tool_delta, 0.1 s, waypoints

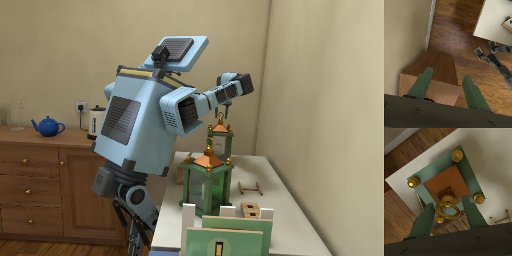R 196 329 1696, 0 100 1, 94 0 -33, 50. L -167 232 1981, 0 100 0, 0 0 -100, 55. Base. Camera 622, 1 24 97, 100 -5 0

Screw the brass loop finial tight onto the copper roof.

R500499499500500421500 L500500499500500501500 B500500500
